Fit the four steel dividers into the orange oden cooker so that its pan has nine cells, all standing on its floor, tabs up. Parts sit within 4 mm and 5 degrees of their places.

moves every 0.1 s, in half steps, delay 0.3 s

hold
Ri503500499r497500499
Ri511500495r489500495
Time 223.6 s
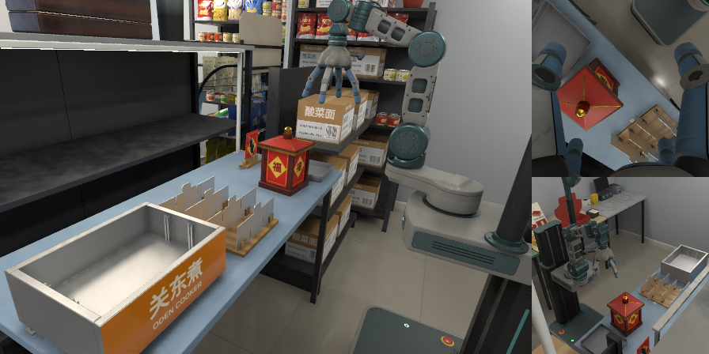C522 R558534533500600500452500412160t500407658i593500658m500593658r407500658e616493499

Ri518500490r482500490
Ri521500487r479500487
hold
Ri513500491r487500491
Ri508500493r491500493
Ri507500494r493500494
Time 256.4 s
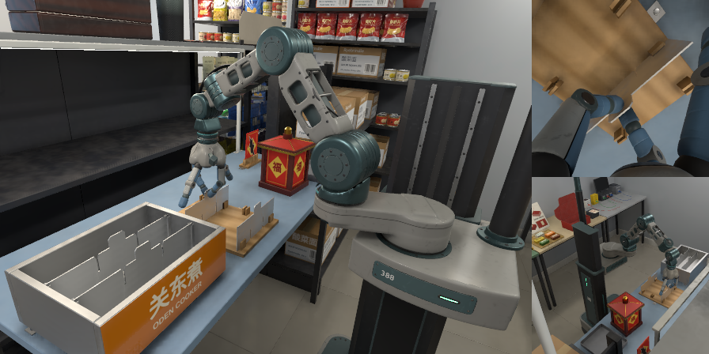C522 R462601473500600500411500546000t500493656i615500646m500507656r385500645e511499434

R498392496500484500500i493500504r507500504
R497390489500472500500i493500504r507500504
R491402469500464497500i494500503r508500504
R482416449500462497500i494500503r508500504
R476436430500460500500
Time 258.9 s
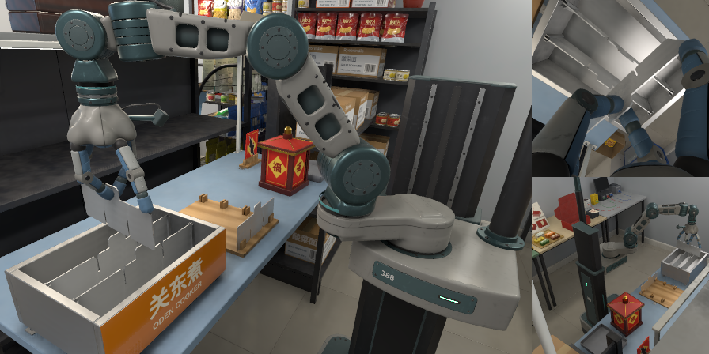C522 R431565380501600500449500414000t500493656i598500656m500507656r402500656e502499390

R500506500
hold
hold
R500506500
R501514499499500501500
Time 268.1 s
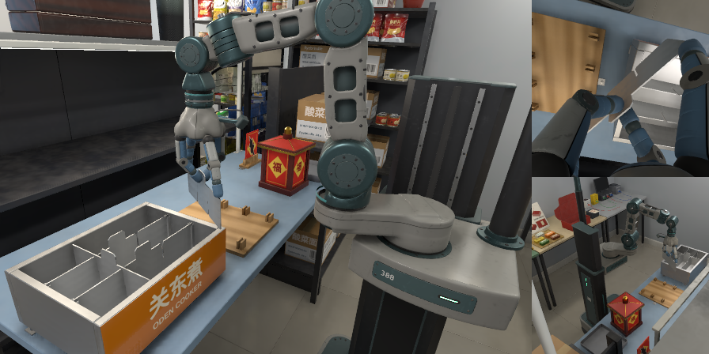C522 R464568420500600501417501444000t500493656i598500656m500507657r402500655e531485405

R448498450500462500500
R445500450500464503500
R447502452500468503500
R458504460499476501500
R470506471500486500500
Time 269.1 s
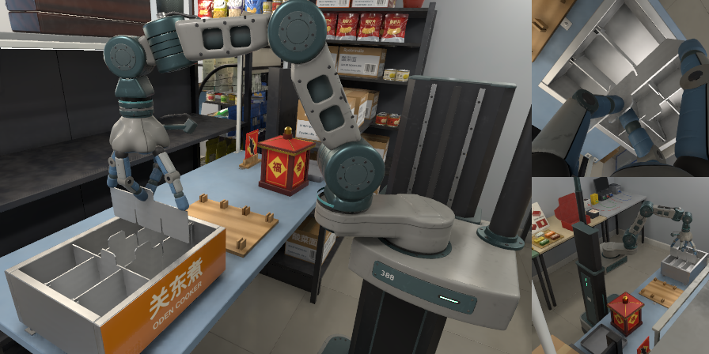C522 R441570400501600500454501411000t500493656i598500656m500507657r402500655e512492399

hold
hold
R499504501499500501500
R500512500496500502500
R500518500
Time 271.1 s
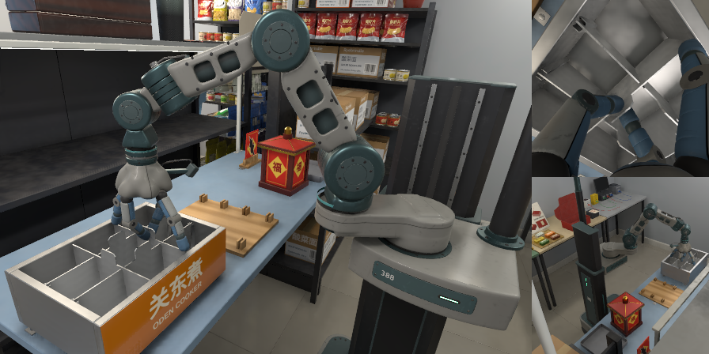C522 R441593400499600498454498411000t500493656i598500656m500507657r402500655e506495400

hold
Rt500513492m500477484
Rt500500499m500499500
Rt500498500m500502500
Rt500496500m500504500
R500500500t500490500i508500496m500511499r493500496
R500494500t500483500i515500491m500518499r484500491
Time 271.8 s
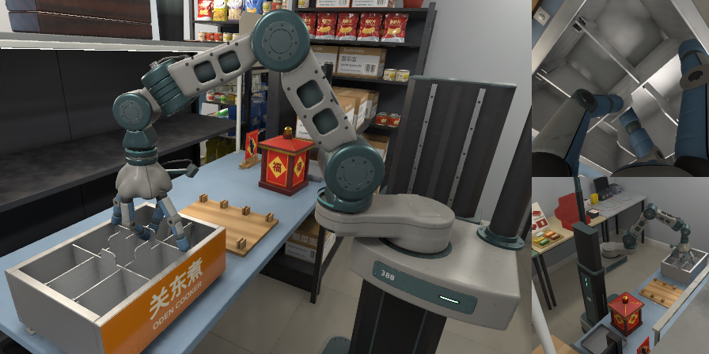C522 R441593399499600498454498411000t500491657i598500656m500508657r402500655e506495400

R500478500t500487500i515500491m500514500r482500489
R500458500t500494501i515500490m500508501r485500491
R506430497501500499500i513500490m500502501r488500491
R513408493i511500491r491500493
R531404482503498500500r492500494
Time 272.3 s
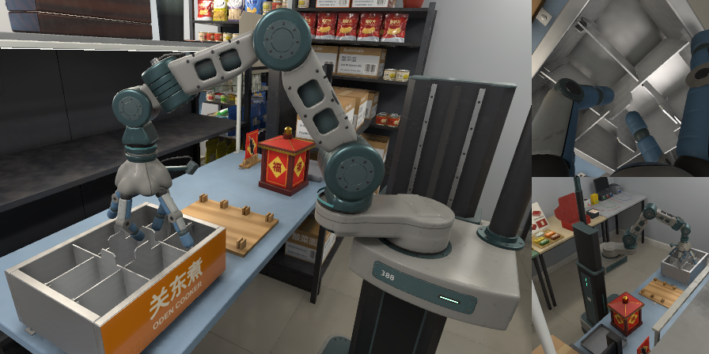C522 R441589400499600498454498411031t500475657i613500647m500524657r386500646e508494400

R548414476
R549440475501500499500i502500498r498500498
R539464479
R522486488
hold
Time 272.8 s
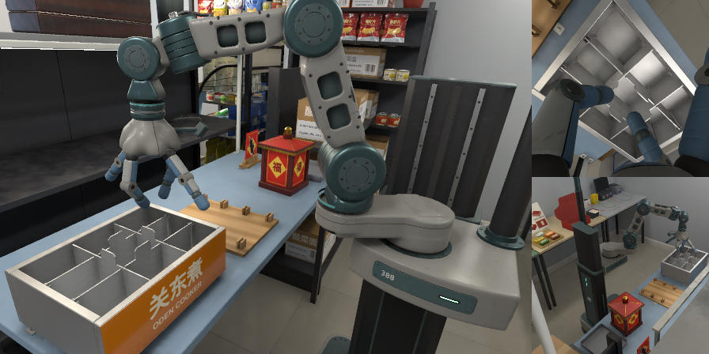C522 R451567395499600500454499411030t500476658i624500638m500525657r376500638e521488398

hold
hold
hold
hold
hold
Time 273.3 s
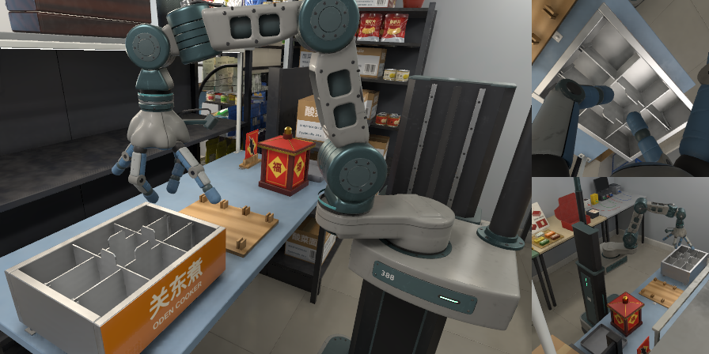C522 R453566394500600500454500411030t500476658i624500638m500525657r376500638e524487397

hold
hold
hold
hold
hold
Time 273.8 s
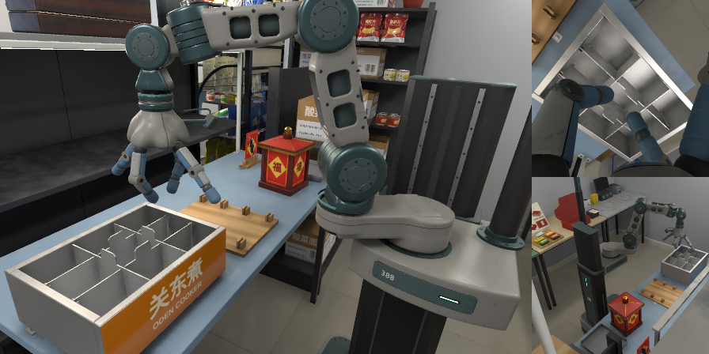C522 R453565394500600500454500411030t500476658i624500638m500525657r376500638e523487397

hold
hold
hold
hold
hold
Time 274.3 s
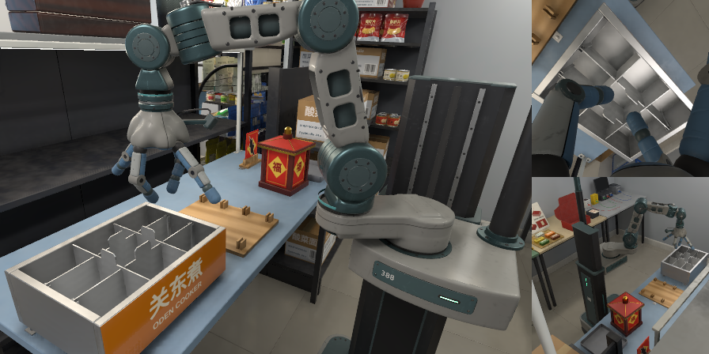C522 R453566394500600500454500411030t500476658i624500638m500525657r376500638e523487397

done
